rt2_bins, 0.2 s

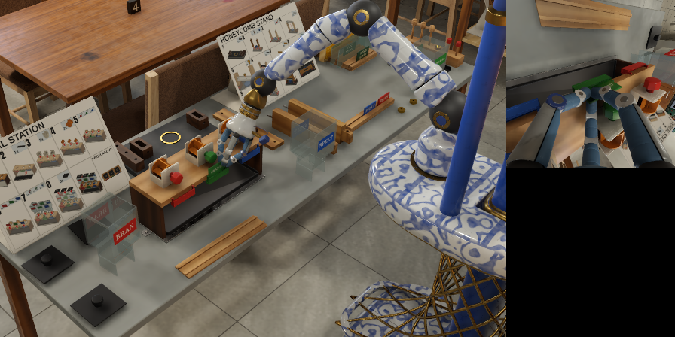R 541 356 164, 5 56 -83, 53 69 50, 3, tips 0 -8 147, 8 4 146, -10 8 147. Base. Camera -552 1428 1342, 53 -58 -62, -73 -68 1

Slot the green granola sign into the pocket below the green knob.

0 128 128 128 128 128 128 244 128 125 129 130 129 129 127 128 128 128 128 128
